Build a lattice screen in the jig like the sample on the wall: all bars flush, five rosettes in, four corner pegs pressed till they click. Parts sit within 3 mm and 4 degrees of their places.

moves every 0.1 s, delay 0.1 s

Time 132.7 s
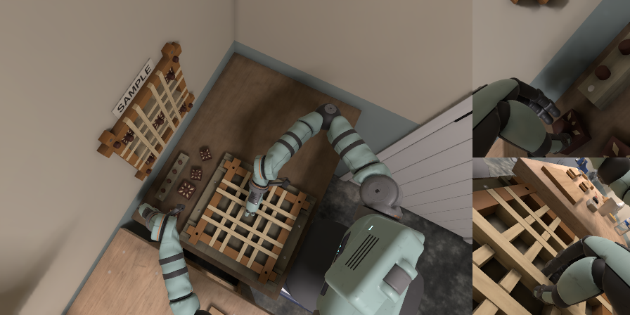C573 R519760281501600492452493412011t513528605i518551606m503551605e583727352 L430762280496600503586505449023t513478604i518443605m504443605e479722196

hold
hold
R501501499 L501499500t500497500i500502500m500502500
R501502500 Lt500495500i500504500m500504500
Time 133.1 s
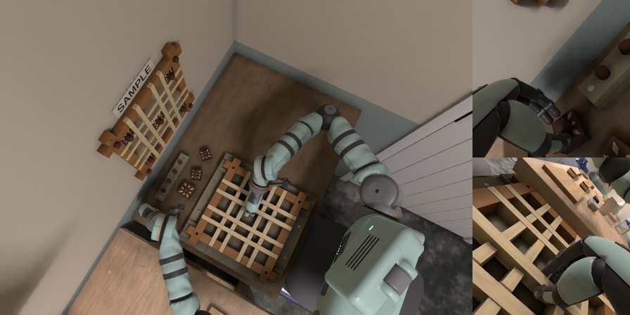C573 R519761281501600492452493412011t513528605i518551606m503551605e583727352 L430762280496600503586505449023t513478604i518443605m504443605e479722196

R501502500 L501499499m500504500
R501501499t500503499i500497499 Lt500496500i500504500m500504500
Rt500501500i500499500 Lt500496500i500504500m500504500
Rt500499500i500501500m500501500 Lt500498500i500504500m500504500
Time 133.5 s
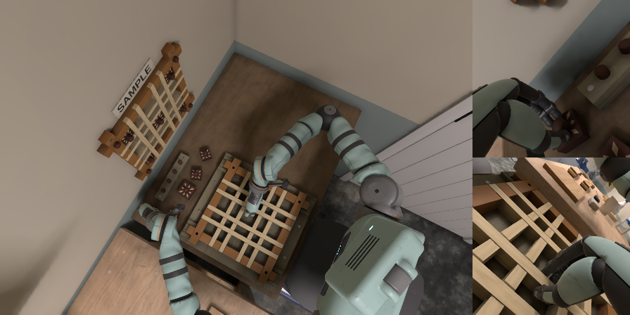C573 R519762281501600492452493412011t512527605i518551606m503552605e583728352 L430763280496600503586505449014t513474605i518447605m504448605e479722196

R501498500t500499500i500502500m500502500 Lt500501500i500499500m500504500
R501496500t500498500i500502500m500503500 Lm500505500
R500490499t500497500i500503500m500503500 Lt500498499i500502499m500499500
R500484500t500495500i500505500m500504500 Lt500496499m500499500
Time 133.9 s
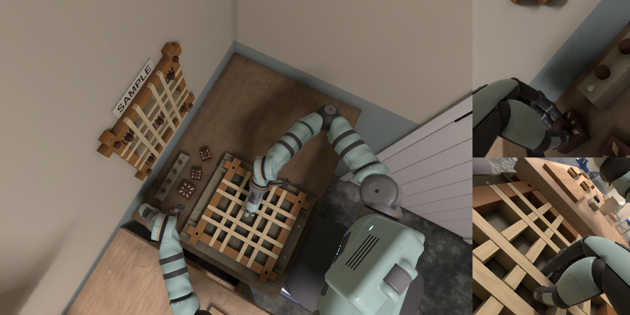C573 R519762281501600492452493412014t512526605i518553606m503553605e583728352 L430763280496600503586505449013t513475605i518447605m504451605e479722196

R497481503500503500500t500497499i500503499m500502500 L501495499
R493481508500508500500t500500499i500500499m500499500 L502490499
R489484514501513500500t500498499i500501499m500501500 L503483499e498489502
R485488519501517500500 L506477498500499500500
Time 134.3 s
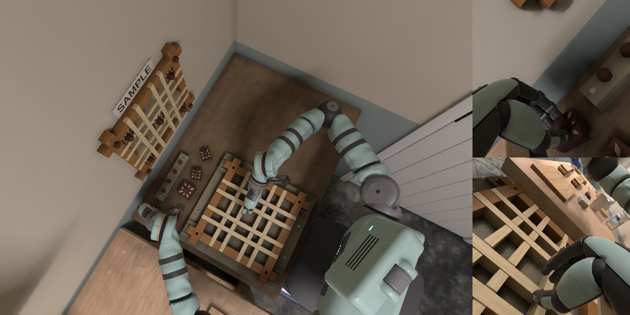C573 R517755283501600492447493415020t512523605i518556606m503556605e583723353 L430761280496600503586505449012t512473604i518448605m504451605e479721196

R482493521501519500500t500498500 L515473494500498500500
R482495521501519500500 L526473492500498500500
R483497521501519501500 L537478488500497499500
R483498521501519501500 L546484486500496499500
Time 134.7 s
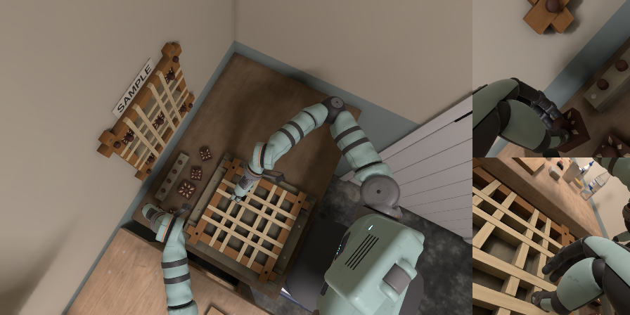C573 R510752292499600493426495433023t512521604i518557605m503557605e584719355 L436751278495600503587506451012t512473604i518448605m503450605e477715192

R483499521501519500500 L551491485499495499500
R482499521502519500500 L552496484499495499500
R482499521502519500500 L552500484499495499500
R482499521501519500500 L552503484499495499500
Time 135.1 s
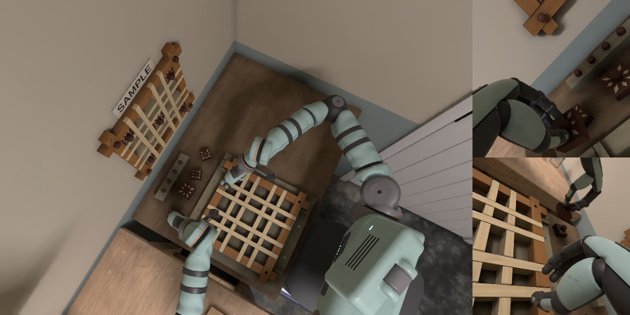C573 R500751303497600495408496460024t512521604i518557605m503557605e585717355 L460747270495600503590506457011t512473604i518448605m503450605e476712184

R482498521501519501500 L547506486499495499500
R483498520502519501500 L539508488499496499500
R483499520502519500500 L526508492
R482499520501519500500 L515505496500499499500
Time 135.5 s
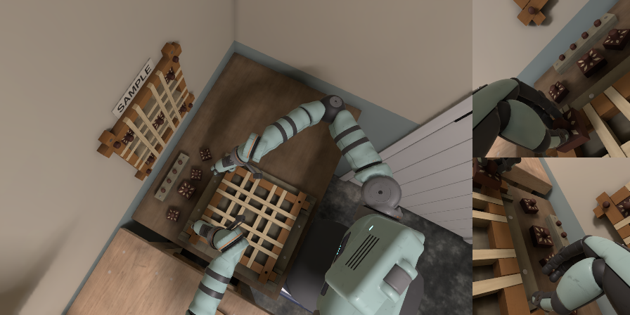C573 R493751313496600497401496488024t512521604i518557605m503557605e582715354 L478750264495600502593505463011t512473604i518448605m503450605e476708184

R481499521501519500500 L507502498
R482499521502519500500
R482500520502519500500
R483503520502519500500
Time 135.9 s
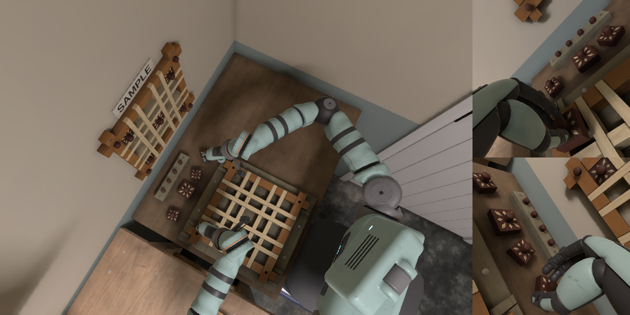C573 R484752323497600499402497517024t512521604i518557605m503557605e577714352 L481752263496600502593505464011t512473604i518448605m503450605e476708184

R483504520502519501500
R483506519502518501500
R488507513501513500500
R494507507501507500500
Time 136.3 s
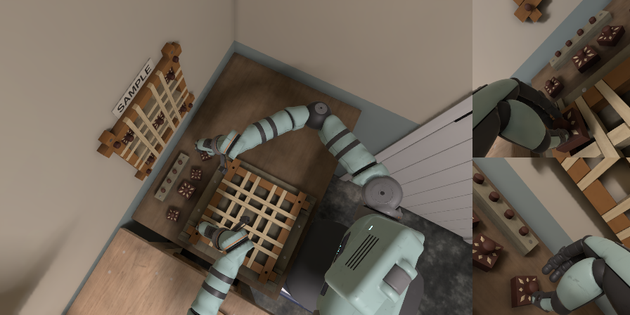C573 R477754333497600502410496543024t512521604i518557605m503557605e570714348 L481752263496600502593505464011t512473604i518448605m503450605e476708184

R498504502501503501500
hold
hold
hold
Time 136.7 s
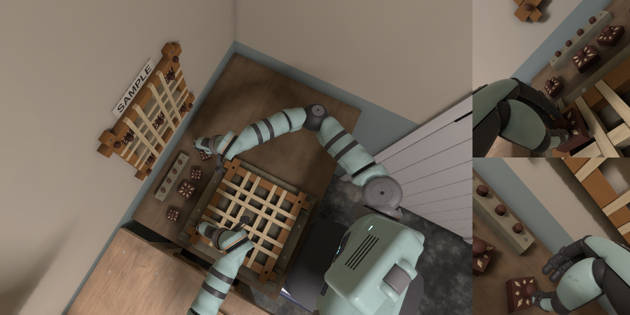C573 R475756334496600502412496547024t512521604i518557605m503557605e569715347 L481752263496600502593504464011t512473604i518448605m503450605e476708184

hold
R501505500 L502500499500495501500
R501510500 L502501499499491502500
R502512500 L502501499499494501500
R502511499 L501501500
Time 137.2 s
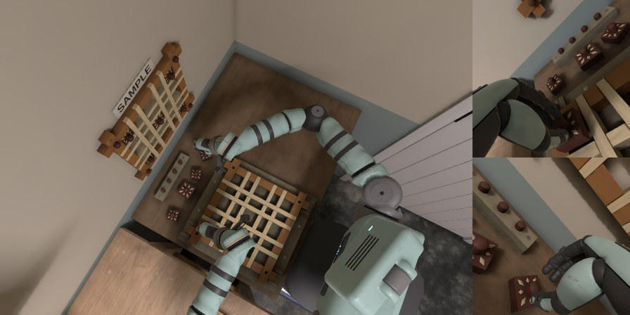C573 R475759334496600502412496547024t512521604i518557605m503557605e569717347 L481752263495600502595506470011t512473604i518448605m503450605e476707187

R501506498 L501503499
L501504499
L501505499
L501505499
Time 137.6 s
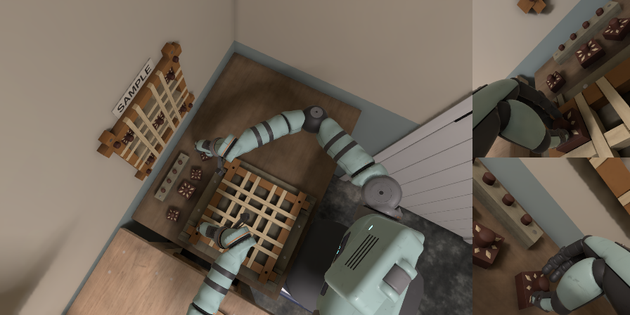C573 R475763334496600502412496547024t512521604i518557605m503557605e569719347 L481754263495600501596506472011t512473604i518448605m503450605e477708187

hold
L501500500
hold
hold
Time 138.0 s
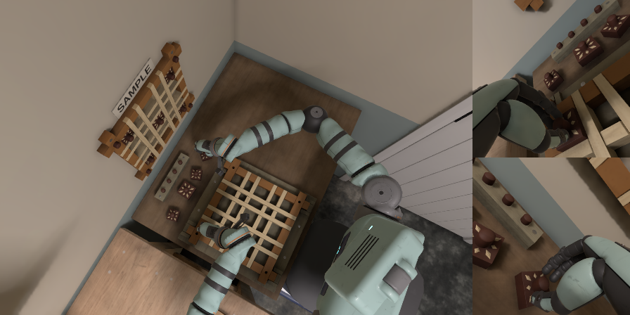C573 R476763334496600502412496547024t512521604i518557605m503557605e569719347 L481756263495600501596506472011t512473604i518448605m503450605e477709187

R501499500t501503500i500498500m501497500 L501504499
Rt501505500i500495500m501495500 L501510499t501498500
R501499499t500505500m500495500 Lt500499500i500501500
Rt500504500i500495500m500495500 Lt500501500i500499500m500499500
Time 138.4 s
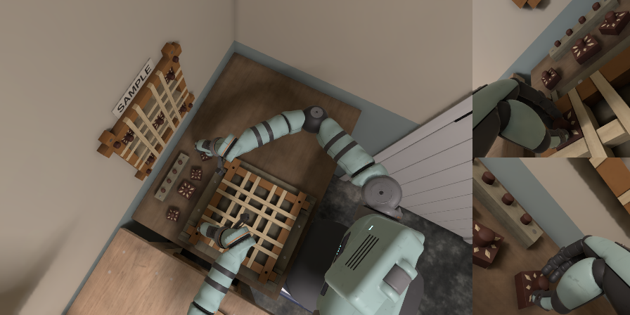C573 R476763334496600502412496547021t513522604i518556605m503556605e569719347 L481758263495600501596505472012t512473604i518448605m503450605e477711187

Rt500504500i500495500m500495500 Lt500501500i500498500m500498500
Rt500504500i500497500m500495500 L501497499t500502500i500498500m500497500
Rt500499500i499500500m500495500 L501493499t500503500i500497500m500497500
Rt500501500i499499500m500499500 L500489500t500504500i500496500m500493500
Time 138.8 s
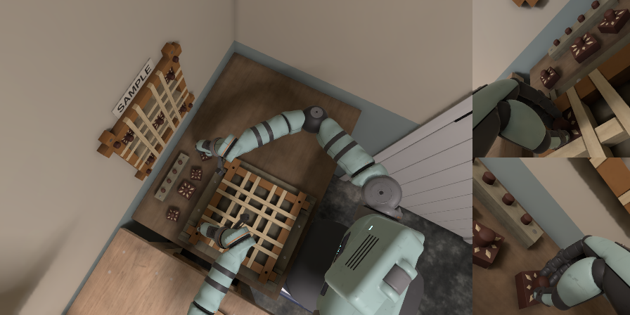C573 R476763334496600502412496547011t513526605i518552606m504549606e569719347 L481759263495600501596505472015t512475605i518446605m503449605e477711187

Rt500503499i500496499 L495484502500501500500i500497500
R501498499t500504499i500496499 L488482504500504500500i499500500m500497500
R501494499 L475487509500509500500i499500500m500499500
R501488499 L462493514500513500500
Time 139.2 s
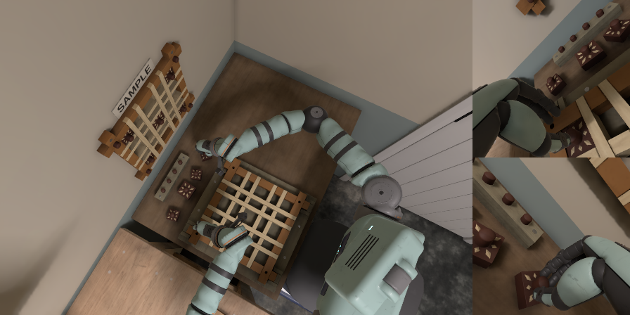C573 R476763334496600502412496547011t513526605i518551606m503548606e569719347 L479754264495600501595505470023t512478605i518443605m503443605e476708186

R502480498500499500500 L454498516500516500500
R504474496500497500500 L452502517501517500500
R512474490500492500500 L455506516501516500500
R520476484499487500500 L462509514501513501500
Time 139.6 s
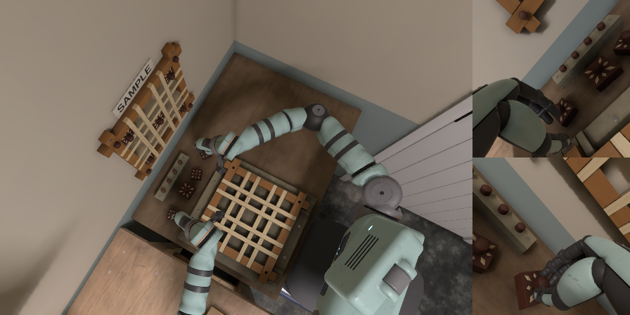C573 R476757333496600502411495546011t512526605i518551606m503548606e569715348 L462752271496600501587504451023t512478605i517443605m503442605e477714184

R525481480499484500500 L475508509501508501500
R527487477500482499500 L488506504501505501500
R528492476500481499500 L496502501
R528497476499480499500
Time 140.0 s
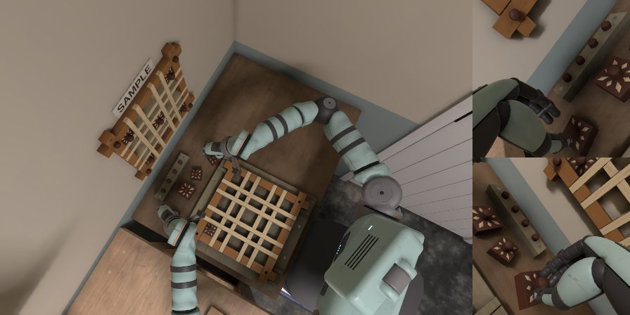C573 R486748325496600502403495524011t512526605i518551606m503549606e577712352 L447756277497600502577504437023t512478605i517443605m503442605e477719187

R528500477499480499500e517500507
R528503477499481500500e516501506
R527506477499481500500
R524508479500483499500 L501499499
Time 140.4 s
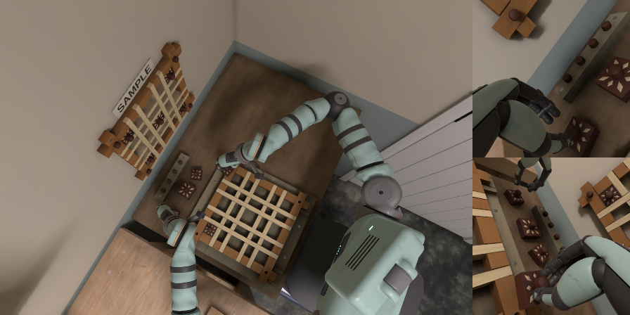C573 R498748314495600500400495495011t512526605i518551606m503549606e586711355 L447756277496600503577504437023t512478605i517443605m503442605e477719187

R517507486500488499500
R510506491499493499500
R505503495
R502500498500499500500
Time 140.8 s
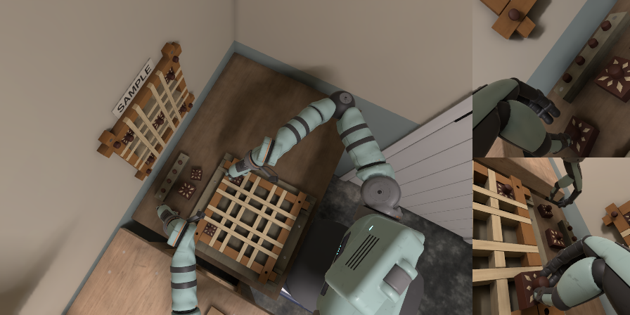C573 R505751308496600499403496476011t512526605i518551606m503549606e590714357 L447756277496600503577504437023t512478605i517443605m503442605e477719187

hold
hold
R501501500500502500500 L501504499
R501503500500503500500 L501510499
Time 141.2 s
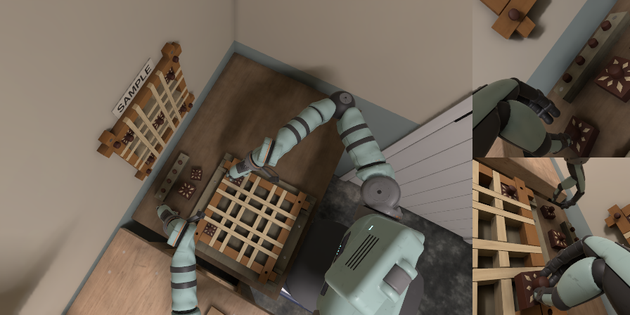C573 R505752308496600499403496475011t512526605i518551606m503549606e590714357 L447756277496600503577504437023t512478605i517443605m503442605e477719187

R501504499500502500500 L501512499
R501504499 L501511499
R501505499 L501505500
R501505499
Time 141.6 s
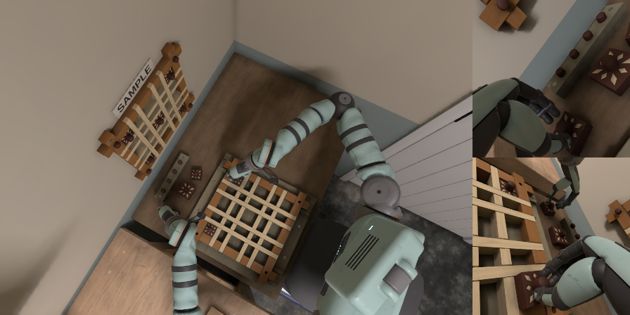C573 R505754308496600499403496478011t512526605i518551606m503549606e590715357 L447761277496600503577504437023t512478605i517443605m503442605e478722187

R501502499
hold
L501499498
hold
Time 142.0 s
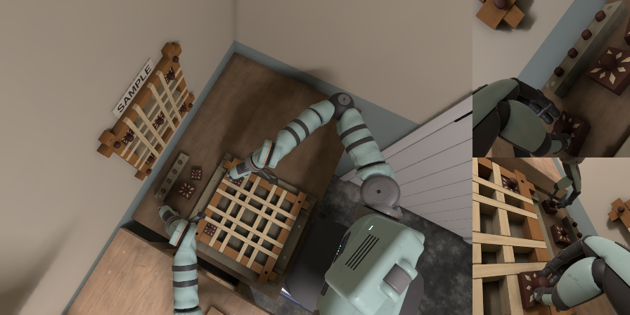C573 R505756308496600499403496478011t512526605i518551606m503549606e590716357 L447762277496600503577504437023t512478605i517443605m503442605e478722187

Lt501497500i500503500m500503500
Lt501494500i500505500m500505500
L501499500m500505500
Lt500495500i500505500m500505500
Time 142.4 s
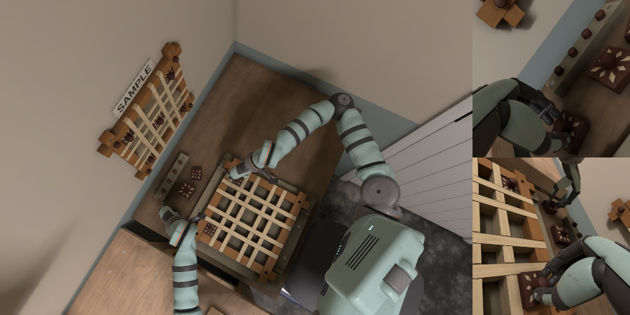C573 R505756308496600499403496478011t512526605i518551606m503549606e590716357 L447762277496600503577504437018t513476605i517445605m503445605e478722186

Li500505500m500505500
Lt500501500i501500500m500505500
Lm500506500
Lt500496499i500504499m500501499
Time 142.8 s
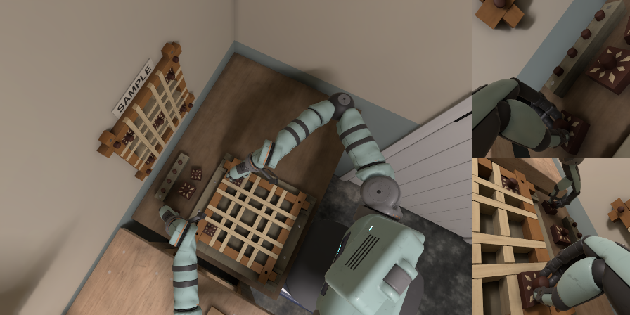C573 R505756308496600499403496478011t512526605i518551606m503549606e590716357 L447763277496600503577505437012t513474605i518448606m503450606e478722187

R501500499
R501505499 Lm500498499
R501509499t501502499i500498499m500499499 L501498499
Rt500501500i500499500m500500499 L501494499
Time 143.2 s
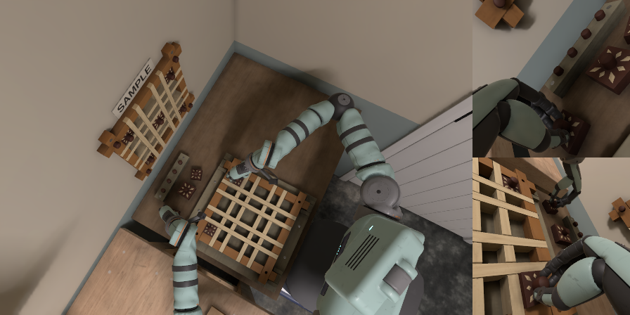C573 R505757308496600499403496478011t512526605i518551606m503549606e590717356 L447763277496600503577504437011t513474605i518449606m503451605e478722187

Rt500499500i500501500m500501500 L501488499m500501500
Rt500499500i500502500m500502501 L502480498500501500500
R501497499t500498500i500502500m500503501 L505474497500503500500
R501493499t500497500i500503500m500503500 L514474493500508500500
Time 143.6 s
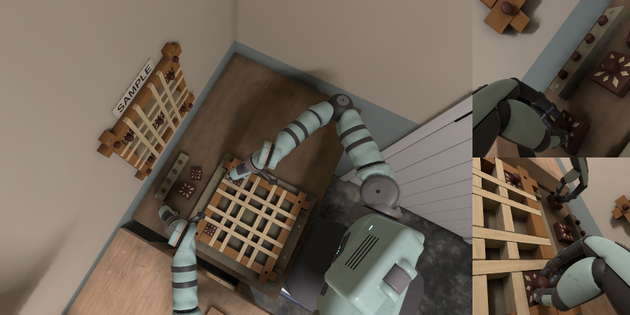C573 R505759308496600499403496478013t512525605i518552606m503549605e590718356 L447760277496600502577504436011t512474605i518449606m503451605e477720186

R500490499t500495500i500506500m500507500 L522478489500514500500
R495485498500502500500t500497500i500505500m500507500 L526482487500517499500
R487482497500504500500t500501500i500501500m500503500 L528486486500518499500
R474487494500508500500t501500500i500500499m500502500 L529492486500519499500
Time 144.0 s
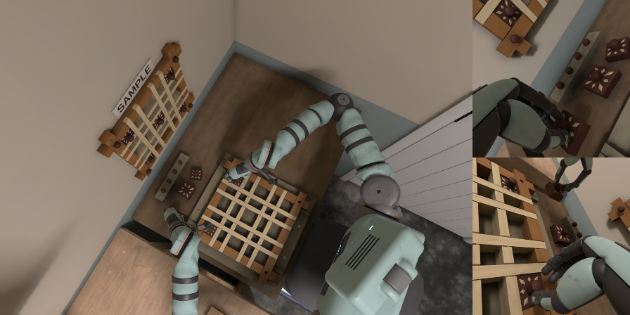C573 R504755307496600499402496479023t512521605i518557606m503556606e589716356 L455749273497600503564505423011t512474605i518449606m503451605e477716179

R461493491500511500500 L530497486500520499500
R452496489501514500500 L530499486500520499500
R449498489501515501500 L530499486500519500500
R449500489501515501500 L530498486500519500500
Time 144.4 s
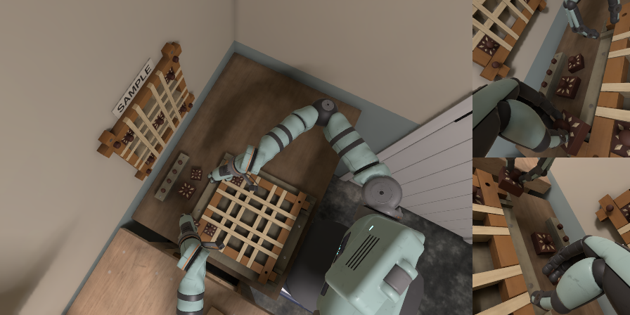C573 R491752305497600499400497492023t513521605i518557605m503557606e573715350 L466747267498600504542505409011t512474605i518449606m503451605e477716170

R450502489501515501500 L530498486500519499500
R455505490501514502500 L530499486500519499500
R462509491501512502500 L531499486500520499500
R476508494500507502500 L531499487499520499500
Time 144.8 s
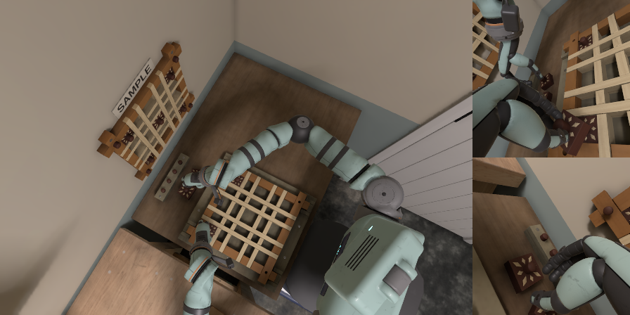C573 R468753301497600500401497515024t513521605i518557605m503558606e554715335 L479747261499600505515505401011t512474605i518449606m503451605e479716163

R489505497500504502500 L531499487499519499500
R497503500 L531498487500519499500
L531498487500520499500
L530499487500520500500
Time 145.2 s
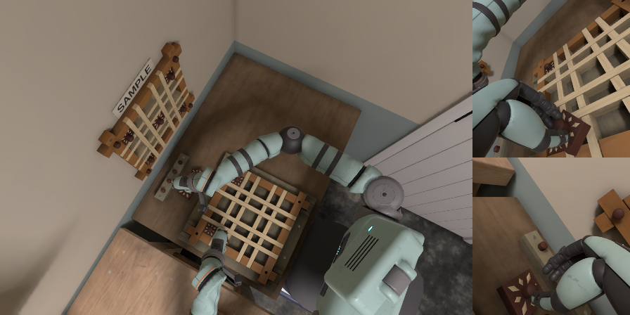C573 R458756299496600501403496524024t513521605i518557605m503558606e549717329 L492747255500600505486505401011t512474605i518449606m503451605e480717158

L530499487500519500500
L530499487499519499500
L530499487499519499500
L530501487500520499500
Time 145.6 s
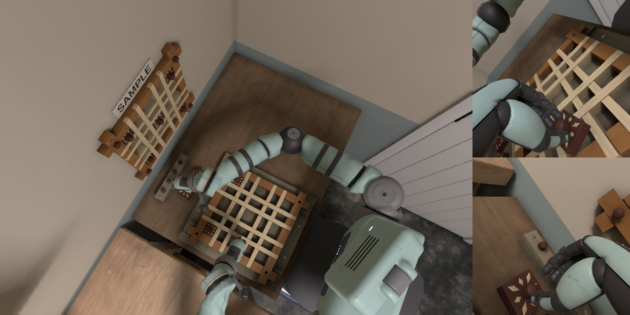C573 R458756299496600501403496524024t513521605i518557605m503558606e549717329 L506747248501600504454505411011t512474605i518449606m503451605e481718156

L530503487500520499500
L530506488499519500500
L528508489499517500500
L520507492500512499500
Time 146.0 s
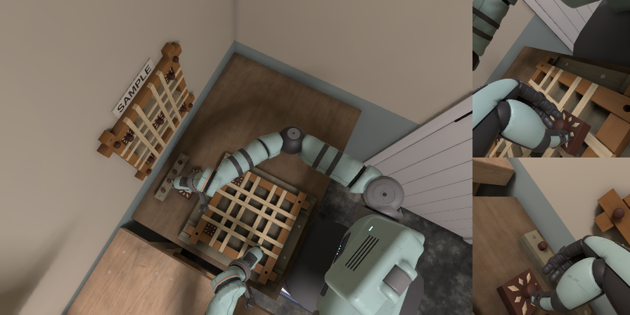C573 R458757299496600501403496524024t513521605i518557605m503558606e549717329 L517748242503600504433505426011t512474605i518449606m503451605e481720157

L512505495500507499500
L506502498
hold
hold
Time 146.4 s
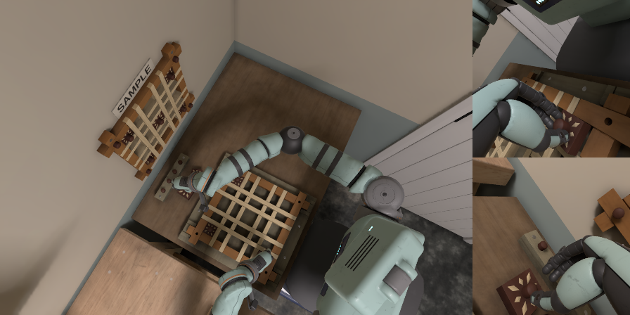C573 R458757299496600501403496524024t513521605i518557605m503558606e549717329 L524752239504600503422505437011t512474605i518449606m503451605e481722157

hold
hold
R502498500 L501499501
hold
R502498501 L502499501
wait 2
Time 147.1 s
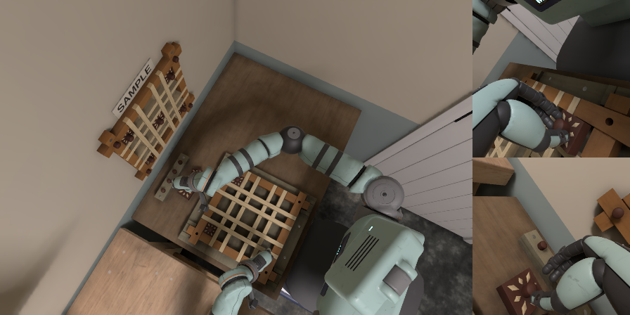C573 R458756300496600501403496524024t513521605i518557605m503558606e549717329 L524752239504600503422505437011t512474605i518449606m503451605e481723158

hold
R501504500 L501500500500499500500
R501510500 L502502501500498500500
R501512500 L502504501
R502510500 L501505500
